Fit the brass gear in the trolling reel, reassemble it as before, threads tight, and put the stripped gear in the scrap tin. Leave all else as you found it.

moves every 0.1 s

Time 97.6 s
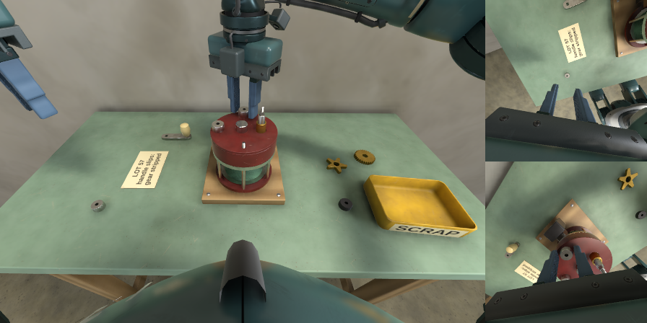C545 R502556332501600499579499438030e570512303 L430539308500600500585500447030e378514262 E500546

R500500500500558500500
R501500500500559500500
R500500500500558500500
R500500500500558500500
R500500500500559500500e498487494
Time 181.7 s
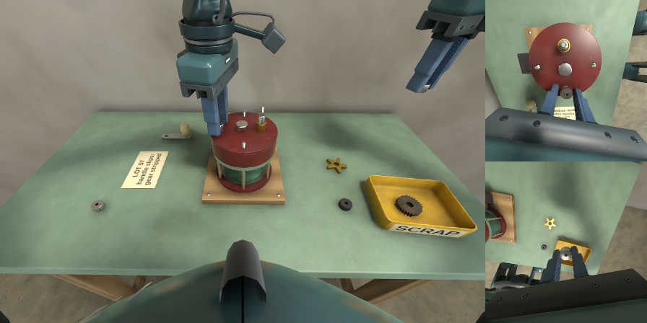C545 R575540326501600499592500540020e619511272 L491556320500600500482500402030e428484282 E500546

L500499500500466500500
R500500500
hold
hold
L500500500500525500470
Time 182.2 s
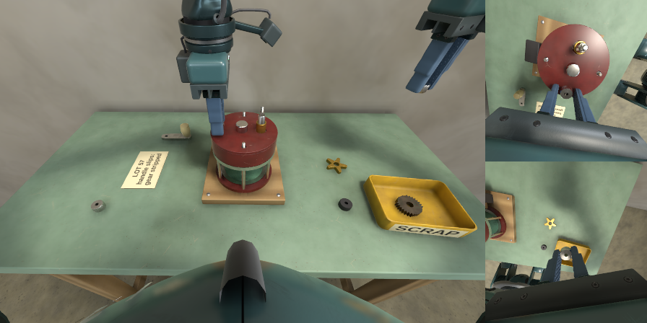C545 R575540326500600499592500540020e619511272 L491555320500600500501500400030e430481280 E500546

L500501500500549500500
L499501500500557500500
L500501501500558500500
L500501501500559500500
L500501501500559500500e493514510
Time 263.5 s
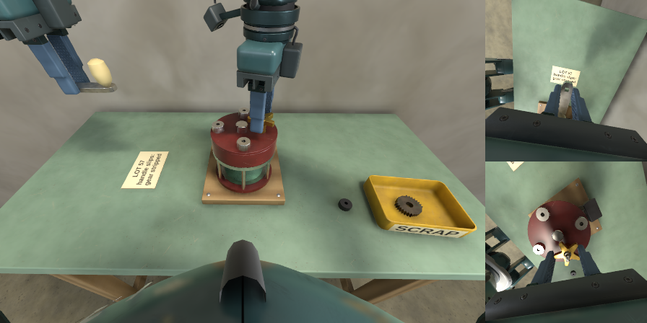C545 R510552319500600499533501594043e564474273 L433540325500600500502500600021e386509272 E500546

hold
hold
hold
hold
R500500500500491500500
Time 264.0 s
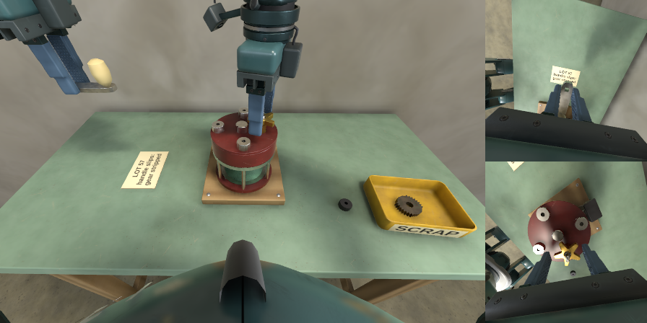C545 R510552319501600499531501595059e564474273 L433540325500600500502500600021e386509272 E500546

R501500501500469500500
R501500502500450500500
R501500502500444500500
R501499501500443500500
R500500501500443500500
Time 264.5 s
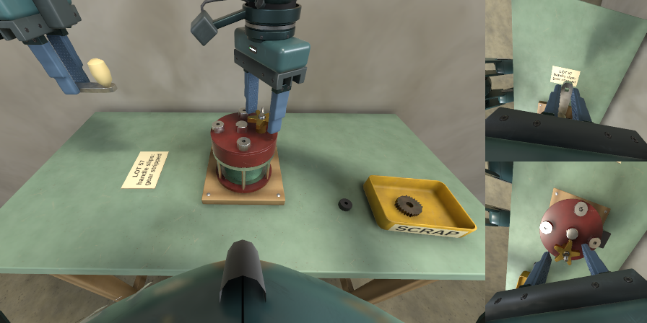C545 R510552320500600499449501586060e572481280 L433540325500600500502500600021e386509272 E500546

R500500500500443500500
R500500500500443500500e509514512
R500500500500443500500
R500500500500443500500
R500500500500444500500
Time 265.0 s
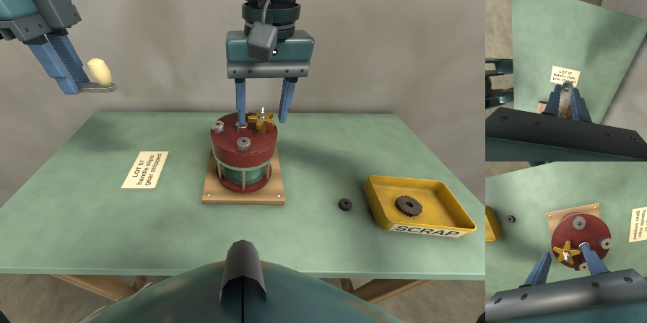C545 R510552320501600499400501495060e577489288 L433540325500600500502500600021e386509272 E500546

R500500500500443500500e505514510
R500500500500443500500
R499500500500443500500
R500501500500443500500
R500501500500443500500e503512507
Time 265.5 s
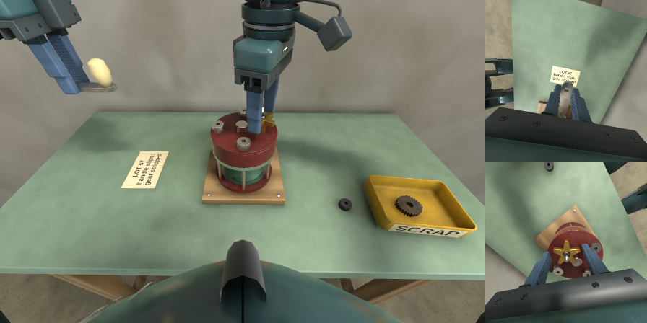C545 R510552320501600499468500405060e580498294 L433539325500600500502500600021e386509272 E500546

R500500499500443500500
R500500500500443500500
R500500500499443500500
R500500500499443500500e500511506
R500500500500443500500
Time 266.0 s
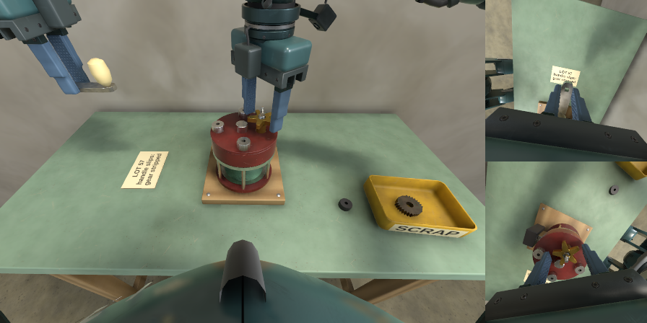C545 R510552320501600499569499428060e581505297 L433539325500600500502500600021e386509272 E500546

R500500500500443500500
R500500500500443500500
R500500500500443500500e499510505
R500500500500443500500
R501500501500443500500
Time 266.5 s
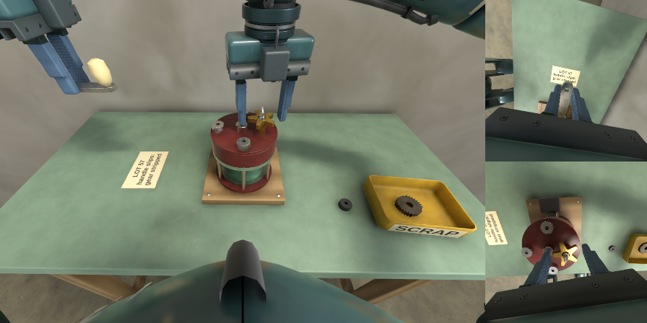C545 R510552320500600499596500527060e581512301 L433539325500600500502500600021e386509272 E500546

R502501501500452500500
R501500501500474500500
hold
hold
R500500500500500500460
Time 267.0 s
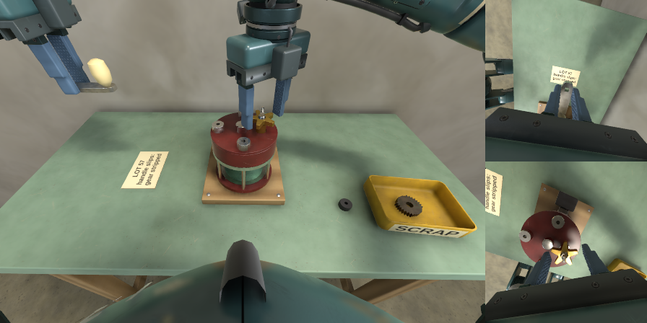C545 R510552320500600499582500558059e581515302 L433540325500600500502500600021e386509272 E500546

R500500500500500500460
R500500500500501500460
R500500500500501500460
R501500500500500500490
R501500500500500500490
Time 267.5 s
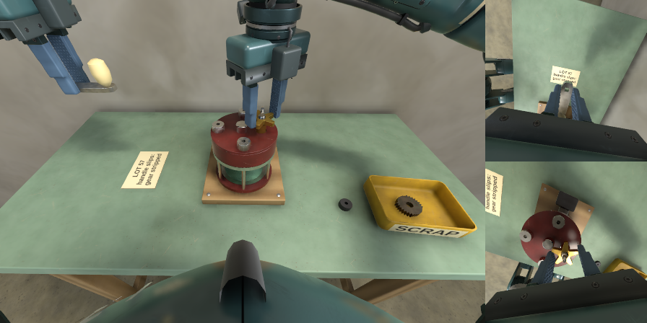C545 R510552320500600499582500558044e581515302 L433540325500600500502500600021e386509272 E500546

R501500500500502500490
R501500500500520500500e501493497
R501500499500543499500
R500500498500556499500
R500500498500558500500
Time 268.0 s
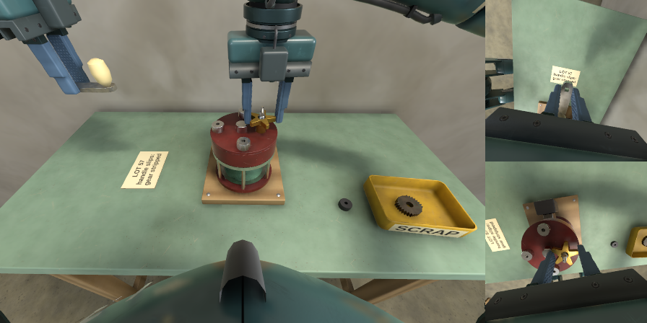C545 R510552320500600499600500496044e581511300 L433539325500600500502500600021e386509272 E500546

R500500498500558500500e501486494
R499501498500558499500
R499501498500558500500
R498501498500559500500e498486493
R498501499500559500500
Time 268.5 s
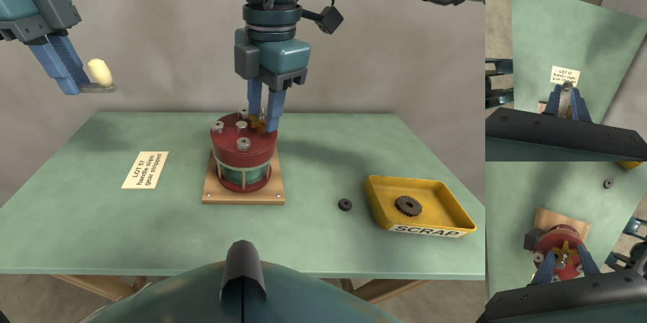C545 R510552319501600499540499408044e581504297 L433540325500600500502500600021e386509272 E500546

R498501499500558500500
R498501499500558500500
R498501500500558500500e495484492
R498501500500558500500
R498501501500558500500
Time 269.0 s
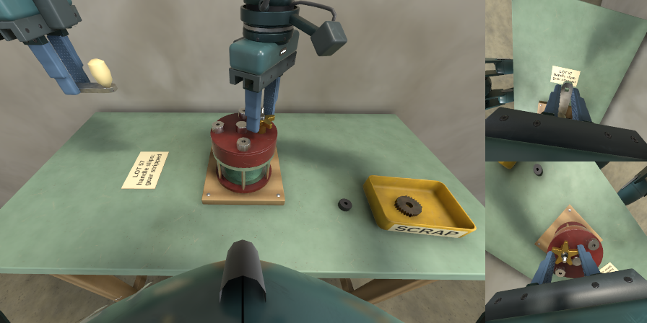C545 R510552319501600499436500423044e580496293 L433540325500600500502500600021e386509272 E500546

R498501501500559500500e493485490
R498501501500559500500
R499501502500558500500
R499501502500558500500
R500501502500558500500e490483487
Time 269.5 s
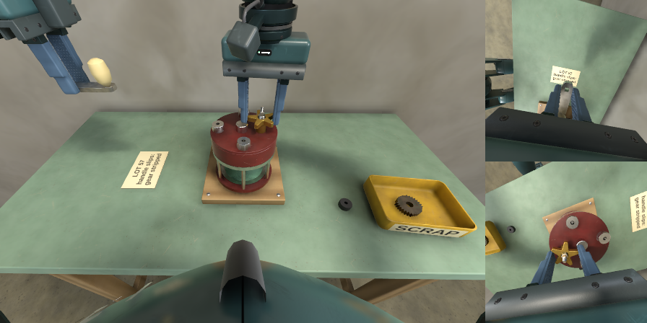C545 R509552320500600499403501524044e576488287 L433539325500600500502500600021e386509272 E500546

R500501502500558500500
R500501502500558500500
R501501501500559499500
R501501501500558499500
R501501501500556500500
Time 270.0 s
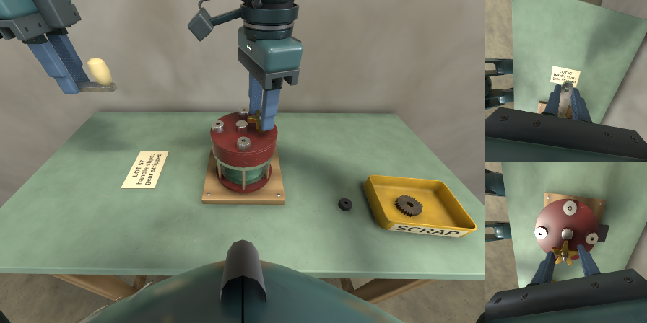C545 R510552321500600499478501597044e570480280 L433539325500600500502500600021e386509272 E500546

R501501500500539500500
hold
R500501500500502499500
hold
R500501500500500500516
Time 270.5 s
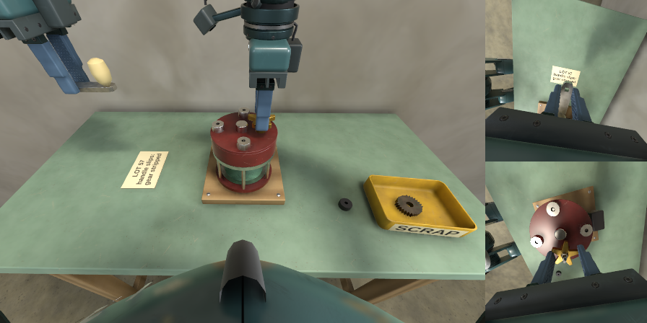C545 R510552321501600499502501600044e568477277 L433539325500600500502500600021e386509272 E500546

hold
hold
hold
R500499500500498500500
R500500500500482500500e502502503
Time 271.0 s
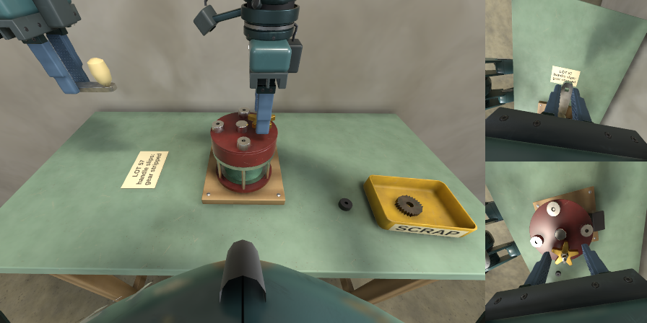C545 R510552321500600499498501600060e568477277 L433539325500600500502500600021e386509272 E500546

R500500499500463500500
R500500498500453500500
R500500498500451500500
R500500499500451500500
R500500500500451500500
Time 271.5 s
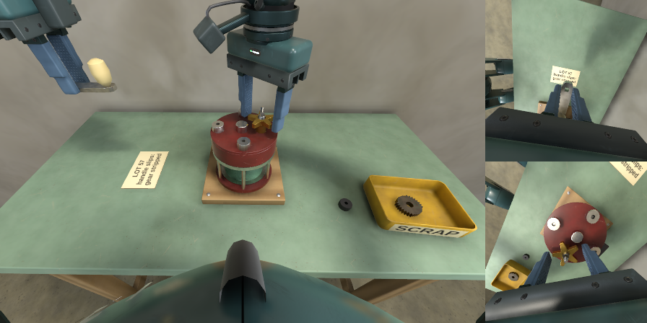C545 R510552320501600499421501561060e574483283 L433539325500600500502500600021e386509272 E500546

R501500500500451500500
R500500500500451500500
R501500500500451500500e507511509
R502500501500452500500
R502500501500468500500
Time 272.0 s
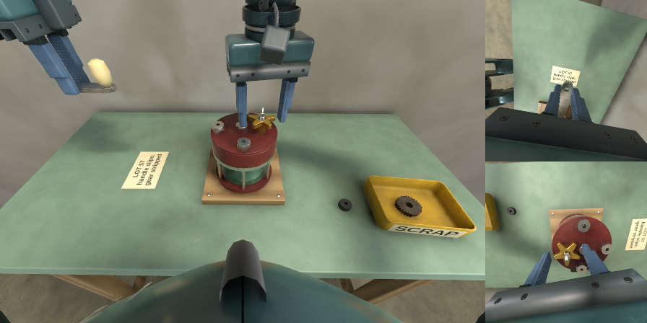C545 R510553320501600499403501476060e578491289 L433540325500600500502500600021e386509272 E500546

R501501500500487500500
hold
R500500500
R500500500500501500460
R500500500500501500460
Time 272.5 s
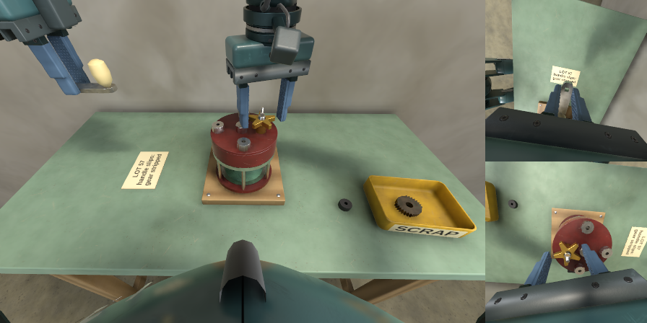C545 R511553320501600499404501471054e579492290 L433540325500600500502500600021e386509272 E500546

R500500500500500500460
R500500500500500500460
R500500500500500500490
R500500500500500500490
R500500500500502500490
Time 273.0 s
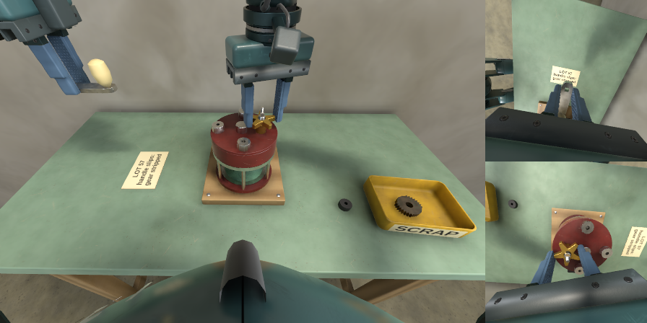C545 R511553320501600499404501471044e579492290 L433540325500600500502500600021e386509272 E500546

R500500499500519500500
R500500499500541500500
R500500499500553500500e492484487
R500500499500556500500
R500500499500556500500
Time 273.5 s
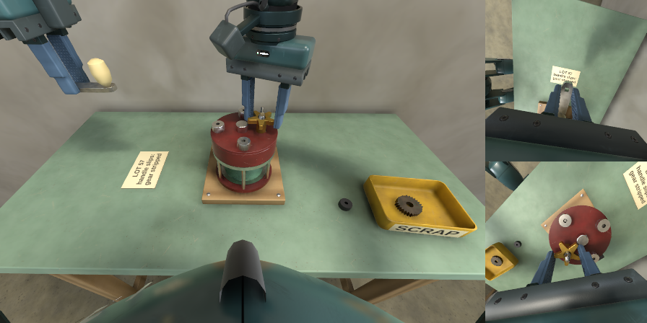C545 R511552320501600499409501542044e576486285 L433539325500600500502500600021e386509272 E500546

R499500499500556500500
R499499499500556500500
R499499500500555500500e484483484
R499499500500547500500
R499499500500535500500
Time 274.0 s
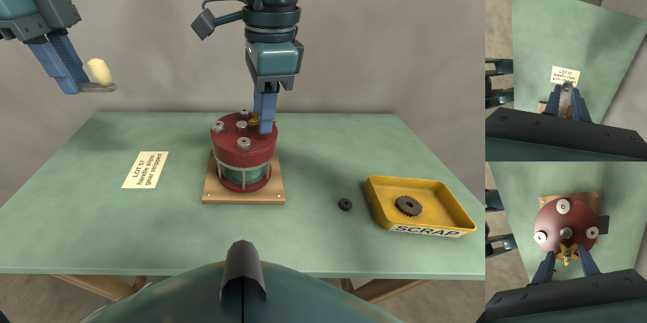C545 R510553319501600499488501599044e569477277 L433539326500600500502500600021e386509272 E500546

R500499500500525500500
R500499500500517500500
R500499500500509500500
hold
R500499500500503499500
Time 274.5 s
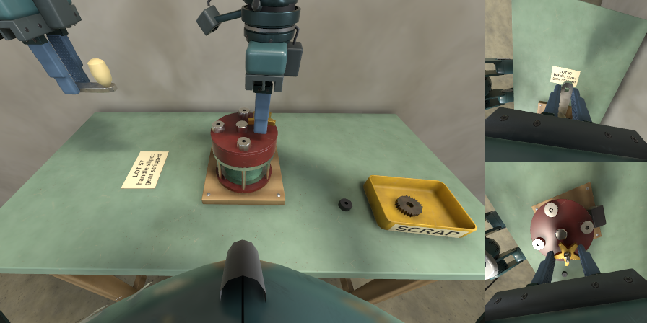C545 R510553319500600499513501599044e567476275 L433540325500600500502500600021e386509272 E500546

hold
R501499500500503500516
hold
hold
hold
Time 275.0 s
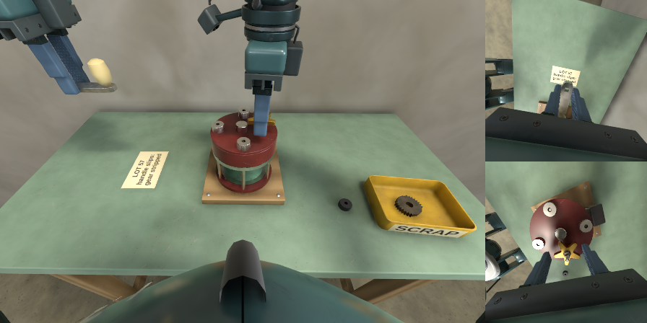C545 R510552319501600499516501599060e567476275 L433540325500600500502500600021e386509272 E500546

hold
hold
R500499500
R500493500
R500484500
R500477500
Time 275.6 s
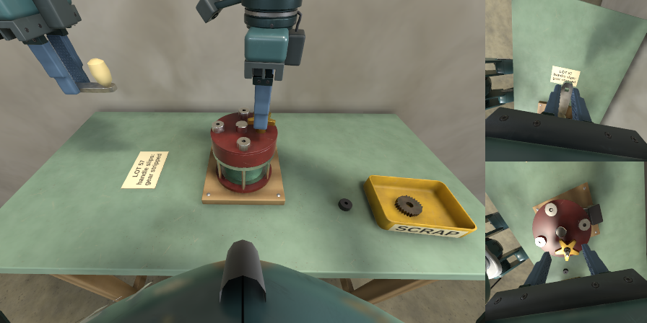C545 R510549319501600499516501599060e567475274 L433540325500600500502500600021e386509272 E500546

R500474500500499500500
R505478498500489500500
R513484494500476500500e524506503
R524491490500462500500e539512506
R533497487500451500500
